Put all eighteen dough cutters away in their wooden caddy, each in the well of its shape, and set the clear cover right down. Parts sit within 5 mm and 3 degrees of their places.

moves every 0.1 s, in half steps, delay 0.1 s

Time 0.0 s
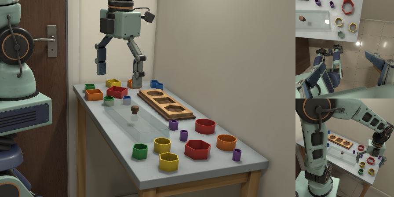C518 R484566485499600500568501426138e406459498

hold
B503503500
B509509500
B517517500
B524524500
B528529500
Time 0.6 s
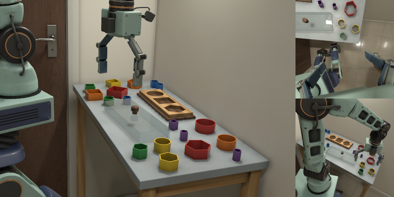C518 R484566492499600501568501426138e406459503

B529529500
B526526500
B520519500
B511511500
hold
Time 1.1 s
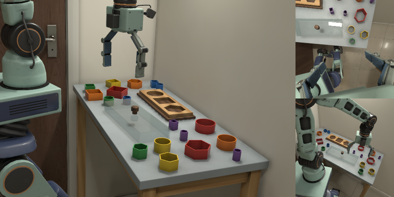C518 R485566511499600500568501426138e407459523

hold
hold
hold
hold
hold
R510510512500500500460
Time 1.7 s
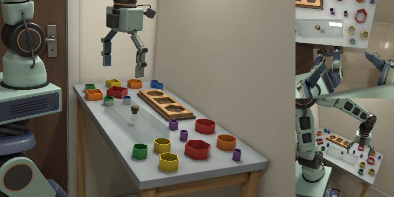C518 R485566511499600500568501426138e407459524

R523520524500500500460
R537530538500502500460
R545538548500502500460
R552546557500502500460
R559550562500502498460
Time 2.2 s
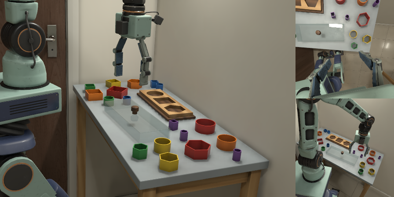C518 R492572519499600500567501426099e418459533

R561550564500502498460
R561552564500502498468
R561552564502504498500
R561552564
R561550564500502498500
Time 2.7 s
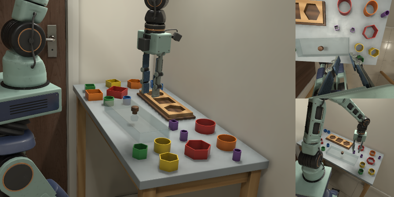C518 R508586536499600500565501424038e439466550

R561550564500502498500
R560552566502502498500
R557550562503504496500
R548550552e542546539
R537548538500502498500e537542532
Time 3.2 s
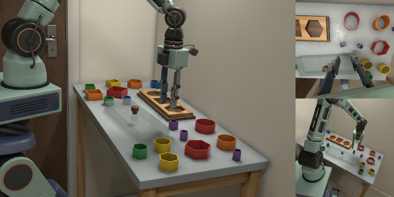C518 R525600553499600500563501422038e455478563

R521538520
R509526506
R500516502
R500506502
hold
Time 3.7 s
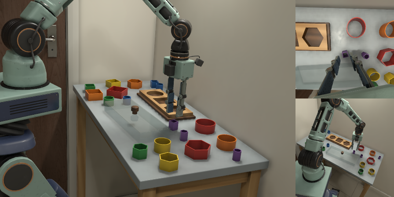C518 R530609559499600500562500422038e462485567

hold
hold
R500512498
R503526496
R503534496
R502534498
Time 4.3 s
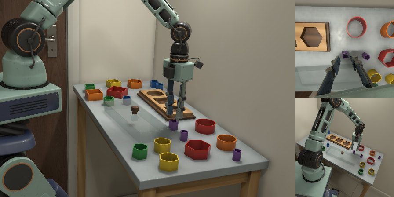C518 R530612559500600500562500422038e463487568

R498524500
R500514500500500500483
R500506500
R500504500
hold
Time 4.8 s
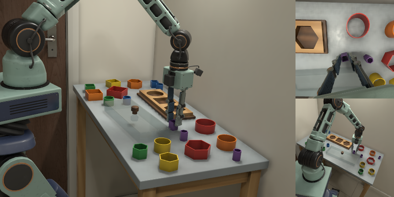C518 R530618558500600500562500422027e466489568

hold
R500484500
R499464506500500500497
R498452524500502498500
R495452546500506500500
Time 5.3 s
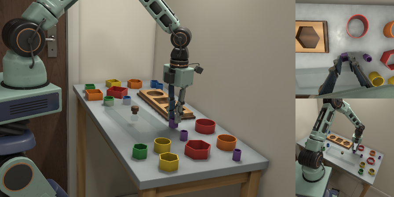C518 R530614559500600500562500422024e464487568

R493464572500510500500
R492476590500512500500
R492486600500514500500
R490490600500514502500e478516549
R490490600500512502500e478520549
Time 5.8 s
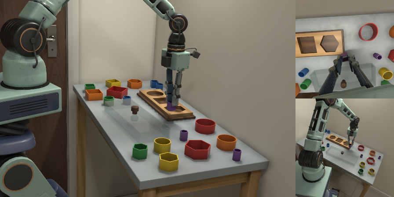C518 R528605579500600500554500416024e456485575

R490490600500512500500
R490492602502514500500
R491492598502514500500
R492494588502512500500
R494496576500510500500
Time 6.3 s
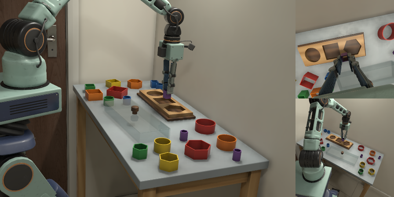C518 R526603606499600500543500410024e451491587

R496508554500508500500
R497522534
R499522516
R499516506
R500508500
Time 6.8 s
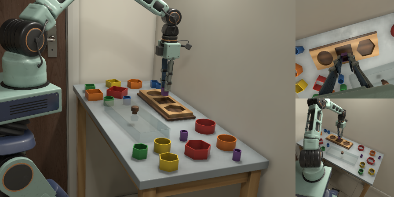C518 R524606619499600499538499408024e451497593

R500504500
hold
hold
hold
R500506498
R500514498
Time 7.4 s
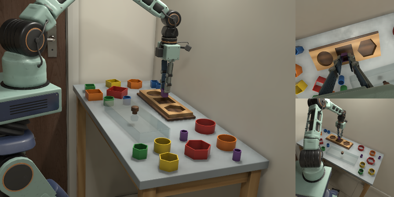C518 R524607619499600500538500408024e451497593

R502524498
R500532500
R500530500
R500520500
R500510500
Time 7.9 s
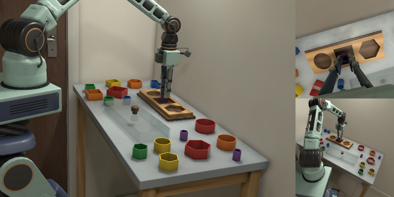C518 R525613619499600499538500408024e453500594

R498506500500500500510
hold
hold
hold
hold
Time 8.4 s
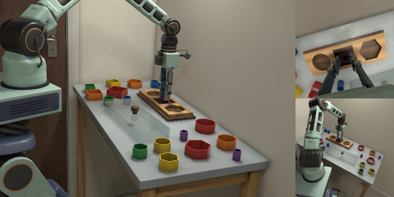C518 R524615619499600500538500408034e453501595

hold
R500482500
R501464494e488484496
R505458470500498500500
R511464445500496500500
R515478417500494500500
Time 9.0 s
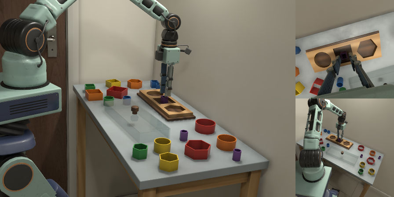C518 R525609617500600500539500408034e451498593

R515492405500490500504
R516498399500490500500
R516498397500490500500
R516498395498490500500
R516498395498490500500e520488463
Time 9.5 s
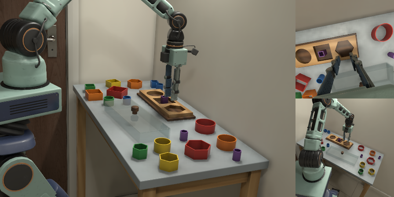C518 R529606591500600500546501411038e455489581

R516500399500490500500
R516500399500490500500
R516498395498492500500
R516498395498492500500
R516498397500490500500
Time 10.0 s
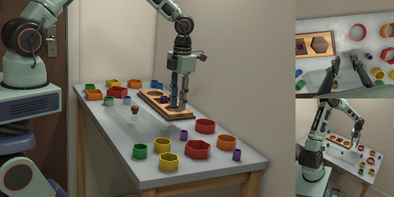C518 R534606563500600500554500416038e461486569

R516500399500490500500
R514508413498492500500
R508518434498494500500e523512479
R506524462
R502522484
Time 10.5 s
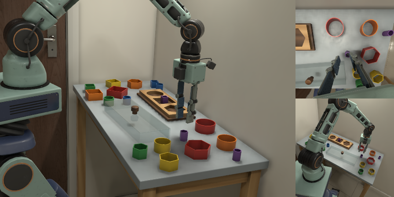C518 R537607539500600500561500421038e468487558

R501514496
R500506498
hold
hold
hold
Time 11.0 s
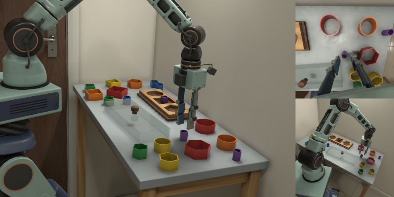C518 R538611536500600500561500421038e470488557

R500510500
R500524500
R500532500
R500530500
R500522500
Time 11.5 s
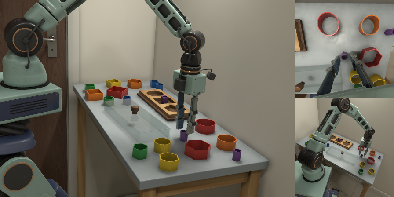C518 R538616536500600500561500421038e472490557

R500512500500500500483
R500506500
hold
hold
R500500500
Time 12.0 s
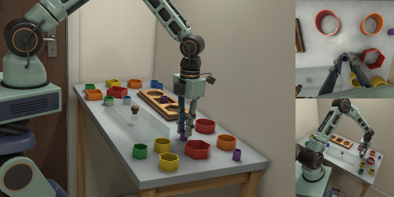C518 R538618536500600500561500421024e474492557

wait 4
R500484500
R499466504
R498454524500498500500
R497456546500494500500
R497470572500490500500
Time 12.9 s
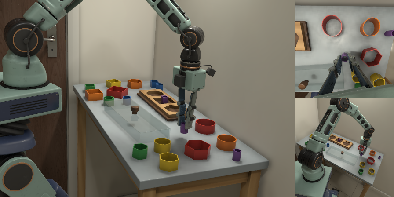C518 R537611540500600500562500421024e470489558

R496484590500488500500
R495490598500488502500
R495490596500488500500e479504543
R493490596502488500500
R493490598502488500500
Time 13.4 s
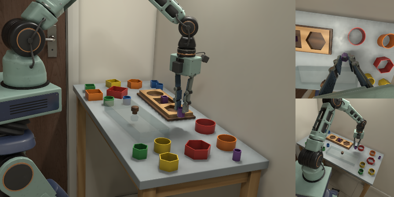C518 R536606564500600500570500429024e464487567

R495490598500488500500
R495492596500488500500
R495494586500490500500
R495496572502492500500
R496510552502494500500
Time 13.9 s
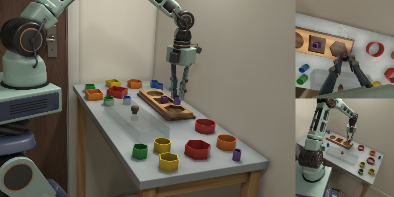C518 R534604589500600500577500437024e460490577

R499520532
R501522516502498500500
R501516506
R500508500
R500504500
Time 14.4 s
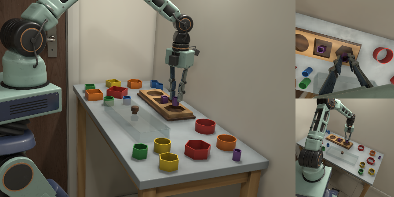C518 R534608596499600501579501439024e461493580

hold
hold
hold
R498504500
R498512500500498500500
R498520500
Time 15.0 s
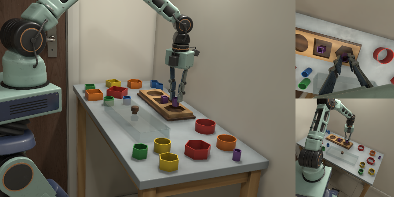C518 R534609596500600501579501439024e461493580

R500526500
R500524500
R500518500
R500508500
R500504500500500500510
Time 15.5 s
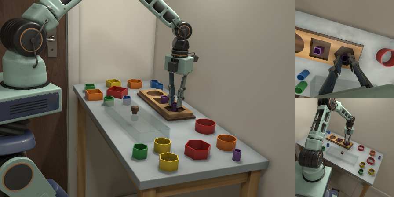C518 R534615596499600501579501439024e463496581

hold
hold
hold
hold
hold
R500482500
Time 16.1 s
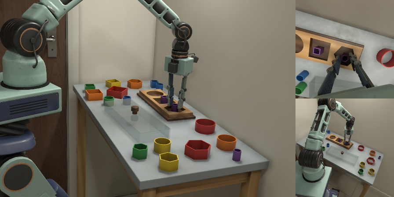C518 R534615596499600501579501439034e463496581

R503462494e486484498
R513456472500504498500
R525464447500510498500
R537480421502514498500
R543492408502516498504
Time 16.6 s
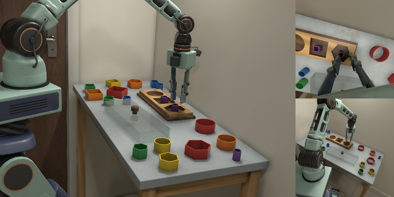C518 R536607590501600501577500436034e462492578

R544500400502516498500
R544500398502516498500
R544500400501516496500
R546498400501516496500e532514463
R546500400501518496500e532518463
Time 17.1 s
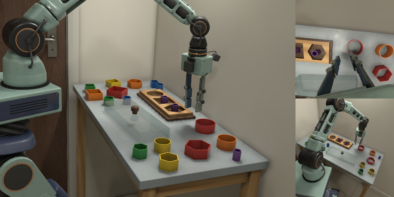C518 R549606563503600503567500426038e470493566

R546500398501518496500e533520455
R544498400503516496500e534522451
R544498402503516496500
R544500402501516496500
R544500400501518496500
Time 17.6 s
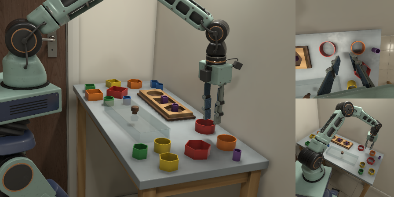C518 R561606536506600504554500416038e480499553

R546500400501518496500
R544502404503516496500
R538510415503514496500
R529518434501510496500
R518522462498506498500
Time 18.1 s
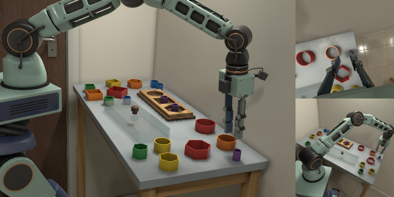C518 R573607510509600505541501409038e489510537

R508524485
R503516496
hold
R500500500
hold
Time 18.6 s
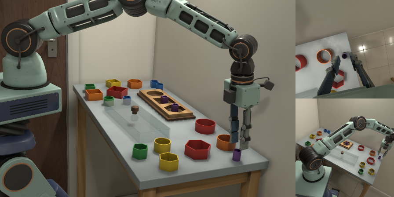C518 R575611505510599504538500408038e491514534

hold
R500510502
R500520502
R502528502
R502528500
R500522500
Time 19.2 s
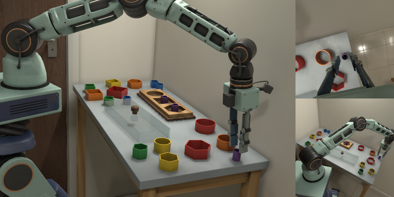C518 R575615505510599504538500408038e492516534

R500512500
hold
hold
R500500500502500500483
hold
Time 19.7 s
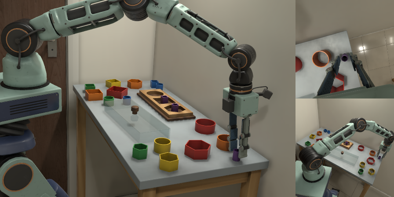C518 R575618505510599504538500408038e492518533

hold
hold
hold
hold
R500482500
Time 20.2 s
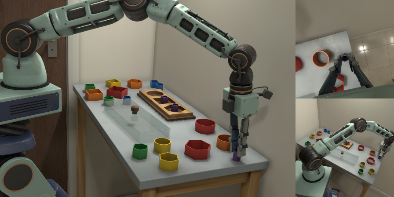C518 R575618505509599504538500408024e492518533

R497460504
R490446523e483464528
R481444544
R471458568
R460478587
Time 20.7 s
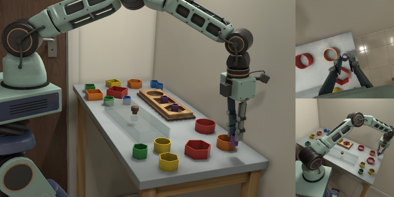C518 R573606512510599504538500408024e489510538

R456490600
R456494602
R456496598
R456496600
R456496600e458474558
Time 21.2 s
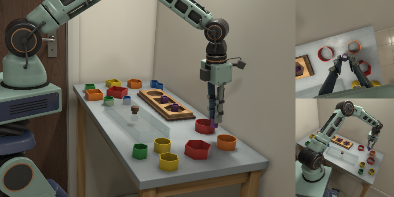C518 R560604539510599504538500408024e478497554

R456496598
R458496599
R456496598
R456496598
R456496600
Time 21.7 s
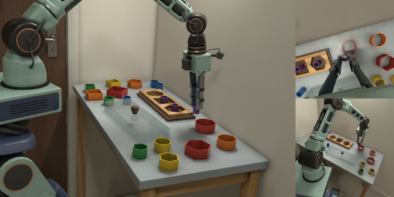C518 R548603566510599504538500407024e467490568

R456496600
R456496600e458496546
R456496600
R456500600
R458502599
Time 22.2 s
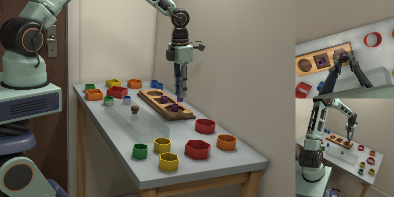C518 R536602593510599504538500407024e455488580

R456500598
R456500600
R456500600
R456502600e465518541
R456502598e467522541
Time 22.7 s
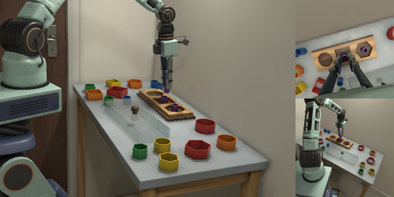C518 R524602620510599504538500407024e446490590

R462506587502500500500
R468510576
R475520555
R485526534
R494524515
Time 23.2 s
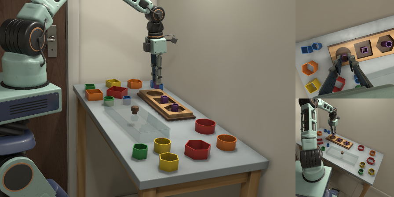C518 R515606640510599504538500407024e440496599

R499516504
R500510500
R500506500
hold
hold
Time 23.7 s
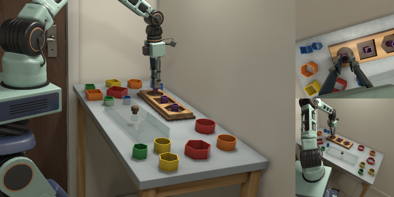C518 R515609641510599505538501407024e440498601

hold
R500504500
R498510500
R498520500
R500524500
R500522500
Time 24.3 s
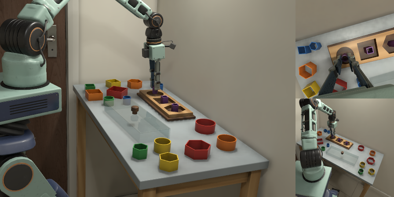C518 R515612641510599505538501407024e440499601

R500516500
R500510500
R500504500500500500510
hold
hold
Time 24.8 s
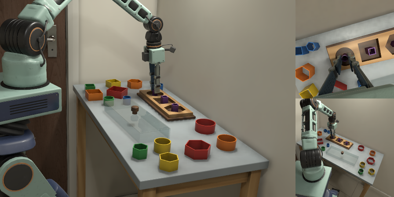C518 R515615641510599505538501407029e441501602

hold
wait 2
R500480500
R500462502500498500500
R502458511505490497500
R505466521507480495514
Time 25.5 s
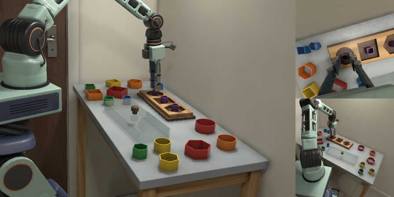C518 R515611641510599505538501408034e441499601

R506480527507472493500
R509492534509466491500
R509498534511464492500e512494490
R509498534511466492500
R507498535511466492500
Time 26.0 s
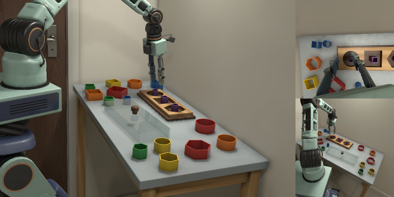C518 R516606649513598516561504421048e442495597

R509498534511466492500
R507498533513466492500
R507498533513466492500
R507498533511466492500
R507498533511466492500
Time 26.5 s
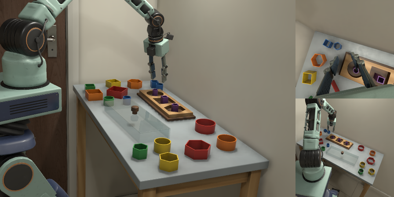C518 R518606658513594531584506446048e448495593

R507498533511466492500
R507496533511466492500
R507498533511466494500
R507500533511466494500
R508508530511470494500
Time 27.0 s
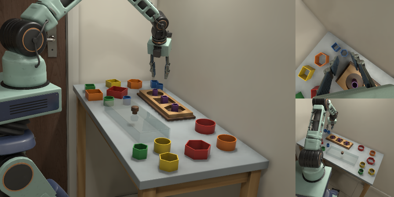C518 R520605668507590543597503477048e457498589

R504516523509476493500
R502524512507486497500
R501524504
R500516502
R500506500500500498500
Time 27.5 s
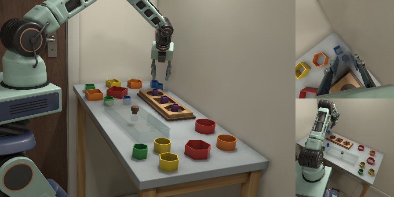C518 R521610673502587550600500495048e464504587

hold
hold
R500502500
hold
hold
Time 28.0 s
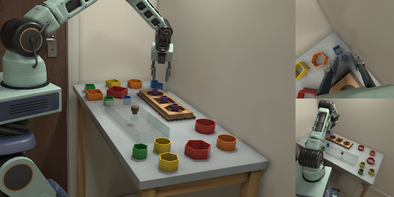C518 R521611673503586550600500495048e465504587

hold
R498510500
R498522502
R498530502
R500530502
R500522500
